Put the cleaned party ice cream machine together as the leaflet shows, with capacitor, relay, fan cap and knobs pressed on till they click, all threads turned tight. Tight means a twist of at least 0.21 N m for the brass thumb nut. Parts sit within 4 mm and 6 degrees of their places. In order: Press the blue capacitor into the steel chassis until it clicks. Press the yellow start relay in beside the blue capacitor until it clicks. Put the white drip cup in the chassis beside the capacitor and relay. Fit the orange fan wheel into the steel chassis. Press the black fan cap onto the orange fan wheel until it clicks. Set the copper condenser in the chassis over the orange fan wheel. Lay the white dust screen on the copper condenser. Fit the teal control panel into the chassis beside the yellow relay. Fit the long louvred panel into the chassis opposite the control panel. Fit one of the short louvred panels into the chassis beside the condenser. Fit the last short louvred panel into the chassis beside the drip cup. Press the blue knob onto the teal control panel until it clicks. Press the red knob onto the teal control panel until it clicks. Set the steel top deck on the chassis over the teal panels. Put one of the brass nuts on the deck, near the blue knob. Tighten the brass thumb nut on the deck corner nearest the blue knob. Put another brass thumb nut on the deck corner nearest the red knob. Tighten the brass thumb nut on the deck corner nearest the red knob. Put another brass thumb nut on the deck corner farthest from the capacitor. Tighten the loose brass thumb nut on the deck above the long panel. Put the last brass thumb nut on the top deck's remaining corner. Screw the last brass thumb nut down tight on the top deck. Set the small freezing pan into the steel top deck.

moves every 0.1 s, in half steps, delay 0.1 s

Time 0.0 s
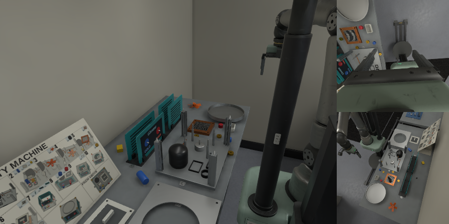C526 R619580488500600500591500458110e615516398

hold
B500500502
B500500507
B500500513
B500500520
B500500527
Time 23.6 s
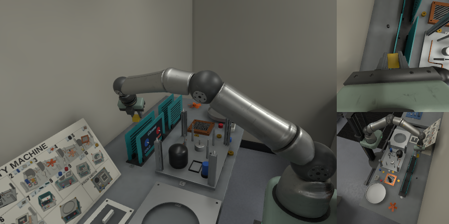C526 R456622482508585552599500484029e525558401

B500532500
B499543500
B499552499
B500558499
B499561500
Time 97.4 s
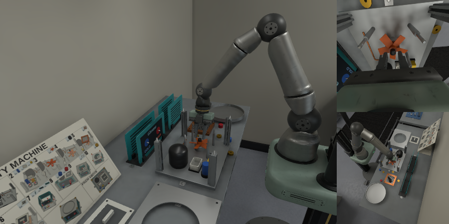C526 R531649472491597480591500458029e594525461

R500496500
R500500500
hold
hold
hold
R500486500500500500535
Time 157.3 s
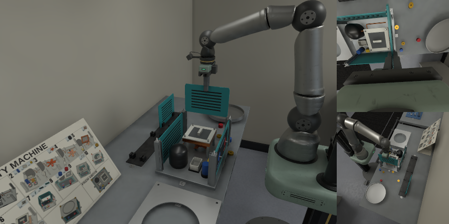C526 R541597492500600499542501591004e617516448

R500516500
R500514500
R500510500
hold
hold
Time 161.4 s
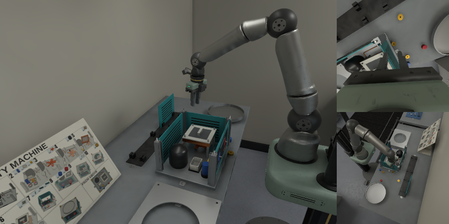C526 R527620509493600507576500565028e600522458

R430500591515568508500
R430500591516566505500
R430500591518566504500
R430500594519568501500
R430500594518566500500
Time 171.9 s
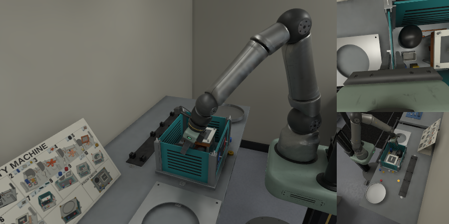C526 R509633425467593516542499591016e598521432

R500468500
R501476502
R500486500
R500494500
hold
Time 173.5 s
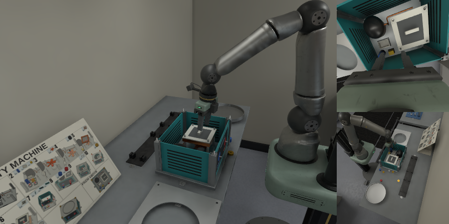C526 R537620454497600502565500576047e616516441

R591500592474528473500
R591498590473528474500
R588498589471528475500
R585500588470528477500
R583502585470528477500
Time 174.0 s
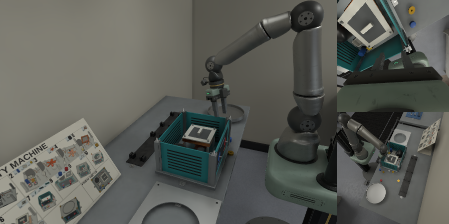C526 R561620479517595473583501556047e613517449

R577520577466528479500
R565546567465528480500
R539578540469526485500
R514600509474522489500
R503604496477518492500
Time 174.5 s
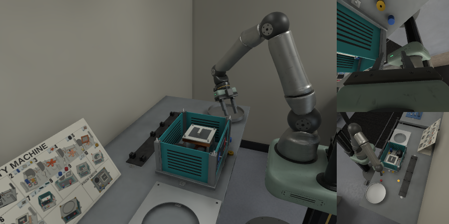C526 R574636492521578441594500533047e593528469

R498598496483514493500
R498578496489510497500
R499554498
R500532500500502500500
R500520500
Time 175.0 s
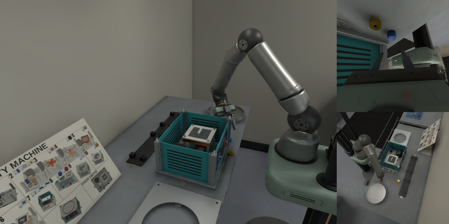C526 R574655492518571432597500526047e582540482

hold
hold
hold
hold
hold
R500508500
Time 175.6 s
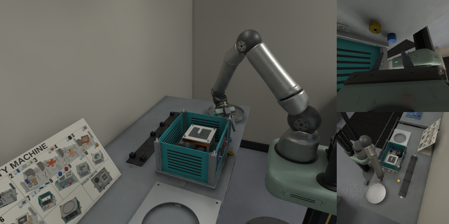C526 R574656492518571432597500526047e581540482

R500516500498500501500
R501528502
R501538502
R500542500
R500538500
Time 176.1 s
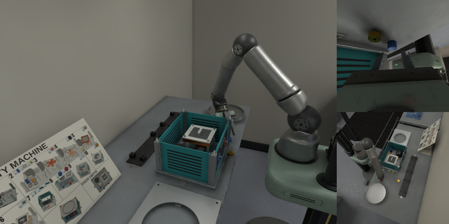C526 R574664492518571432597500526047e578546486

R500528500500498500500
R500518500
hold
hold
hold
R500500500500500500460
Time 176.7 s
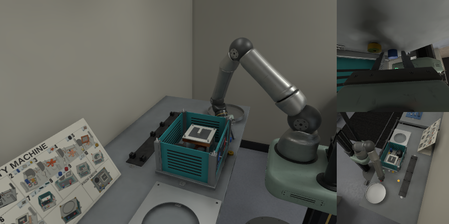C526 R574668492518571432596500526047e576549488

R500500500500500500460
R500500500500500500465
hold
R500492500
R500476500
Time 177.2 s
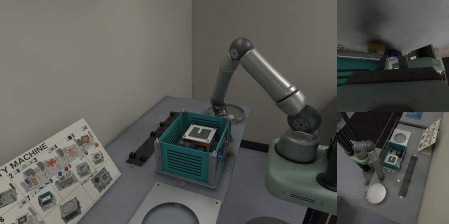C526 R574668492518571432596500526027e577548488

R502452504508502511500
R504428512520502530500
R511422521530502548500
R522436534534502556500
R532454544533502562500
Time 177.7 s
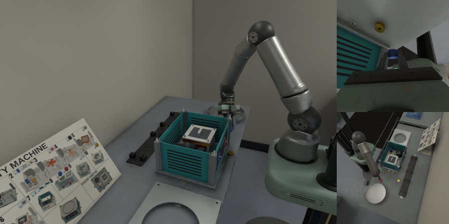C526 R577651497491585448592527528027e598528476

R540468549532502565500
R547478554528502566500
R556484559527502567500
R560490563523502569500
R563494564519500571500e553550601
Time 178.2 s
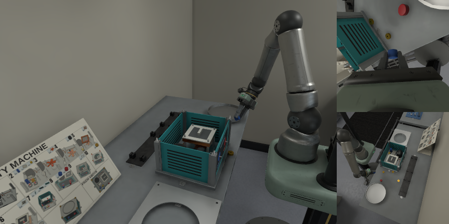C526 R589645511442575468565566537027e617524478

R561502560517500566500
R556510550512500557500
R540514533507500544500
R521518518503500528500
R507514505500500513500
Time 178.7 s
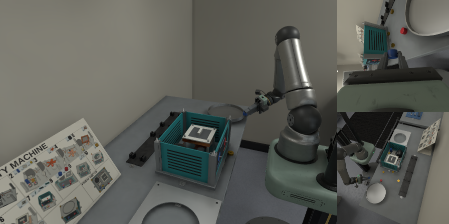C526 R603647524411538475524586545027e632541505

R501506502500500504500
R500502500
hold
hold
B500502500
B500508500
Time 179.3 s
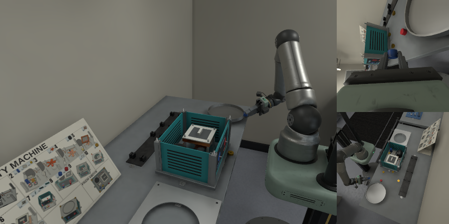C526 R603648525410535475521587545027e634545509

B500518500
B499527500
B499536500
B499543500
R497500499 B499550501
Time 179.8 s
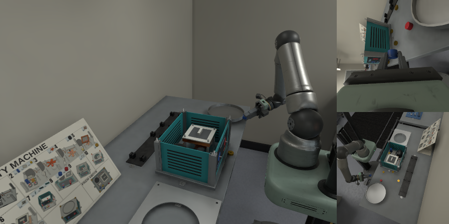C526 R598648512410535474521587545027e628545494

B499556501
B498561500
B499564500
B499566501
B498567501
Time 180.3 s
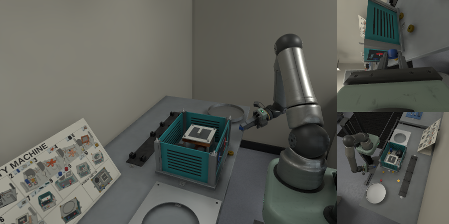C526 R583648482410535474521587545027e613545463

B499567500
B499566500
B498563501
B499559501
B499554500
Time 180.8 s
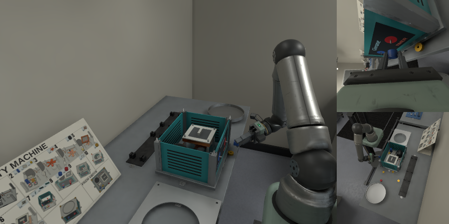C526 R568648448410535474521587545027e598545430

B499548500
B500540500
B499532500
B499524500
B500516500
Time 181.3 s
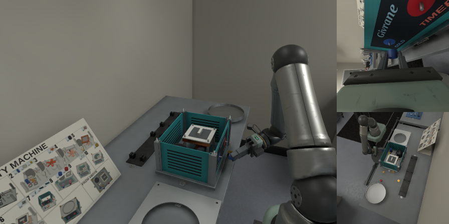C526 R558648427410535474521587545027e589545411

hold
hold
hold
hold
hold
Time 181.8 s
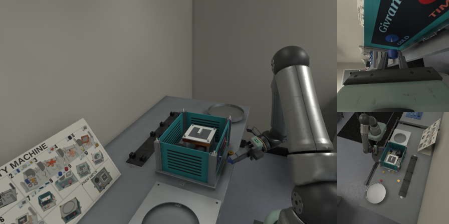C526 R557648425410535474521587545027e588545410

hold
R497500504
R494500506
R487500509
R482500509500502500500
R484500508
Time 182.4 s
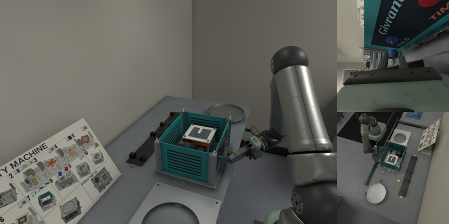C526 R555648427410535474521587545027e587545410

R491500505
R495500503
hold
R500500500
hold
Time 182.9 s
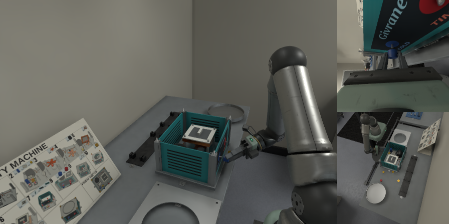C526 R553648428410535475521587545027e586545410

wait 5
R501500502
hold
hold
hold
R496500505500498500500
R490500507
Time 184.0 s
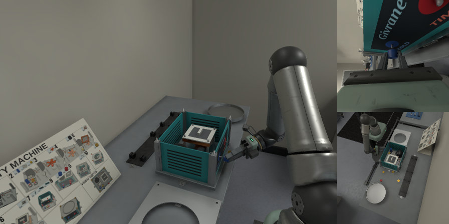C526 R553648428410535474521587545027e586546410

R489500508
R488500507
hold
hold
hold
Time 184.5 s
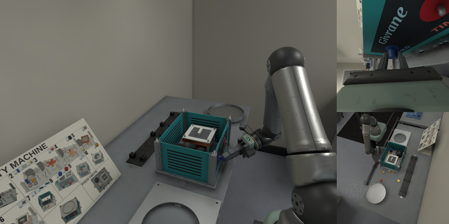C526 R550648429410535474521587545027e585546410

R495500503
R489500506
R488500507
R489500506
R494500506
R494500506
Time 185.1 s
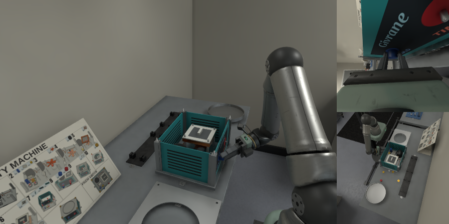C526 R548648430410535473520587545027e584546410

hold
hold
R501500502
R506500499
R508500498
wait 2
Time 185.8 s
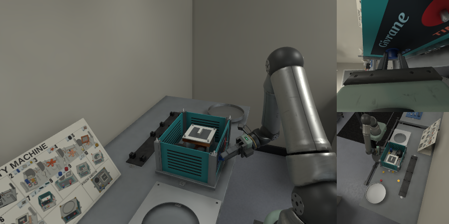C526 R549648430410535474520587545027e585546410

R503500501500500500514
R501500502
R504500500
R509500495
R519500490
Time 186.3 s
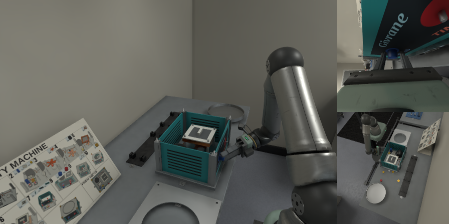C526 R550648430410535474520587545041e585546410

R527500486
R524500490
R515500494
R507500496
hold
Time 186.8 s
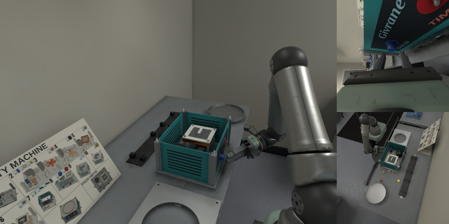C526 R555648427410535474521587545041e588546410

hold
hold
R500486500500500500507
R499468503
R501450506
R502436512501496497500
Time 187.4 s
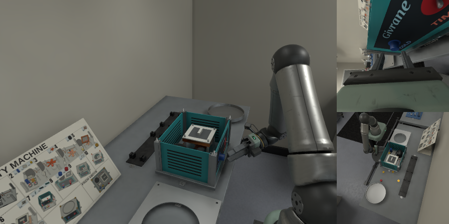C526 R555645428410535474521587545048e587543408

R506420528500482487500
R510414545500468475500
R512428557504458469500
R516446564507454467500
R516462569510452468500
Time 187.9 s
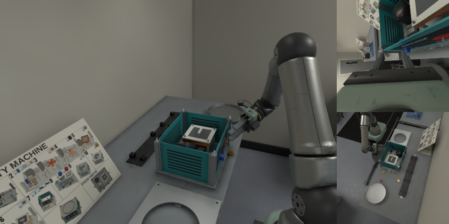C526 R557624437425550457524582552048e582535398

R518472572512452467500
R520484585515450465500
R521490595518446466500
R521496595520448469500
R522500593522450473500
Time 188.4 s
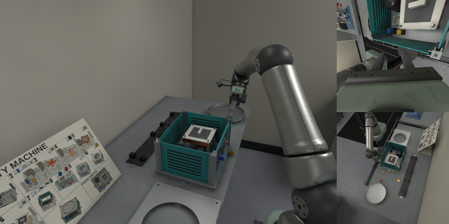C526 R563616462477577440517564575048e572548411

R520504593523452474500
R518510599525452475500
R521514604529450478500
R521518613534444478500
R520524616537442480500
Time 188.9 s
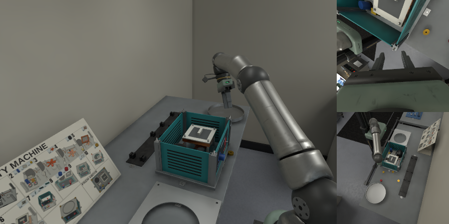C526 R568617490520590462490541591048e565568423

R517530613538442482500
R515540610540442486500
R511554607542442489500e474476484
R510572601542444494500e478472480
R506590589538448496500
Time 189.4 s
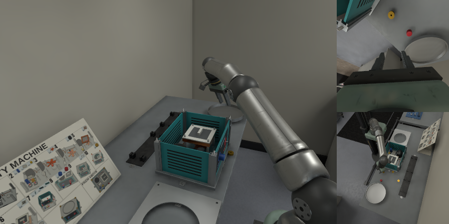C526 R571628520540591514446511583048e560569422

R504604559524466499500
R501608531512484501500
R500590513
R501564502
R501538497
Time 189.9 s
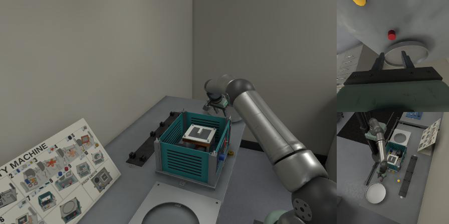C526 R572652532535587536429500571048e558575425

R502524499
R500510500
R500504500
hold
hold
hold
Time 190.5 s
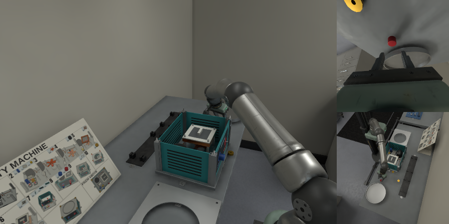C526 R572656532535587536429500571048e558576425

R500506500
R500516500
R500530500
R500540500
R500540500499500498500
R500536500
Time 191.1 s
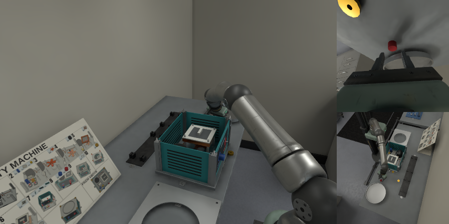C526 R572664532535587535429500571048e558581427

R500528500
R500518500
hold
hold
hold
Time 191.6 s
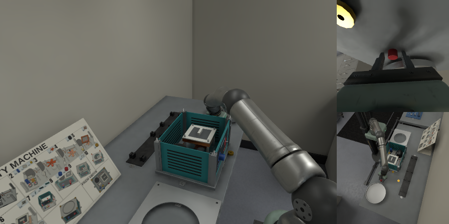C526 R572669532536587535429501571048e557584428

R500500500500500500460
R500500500500500500460
R500500500500500500473
hold
R500492500
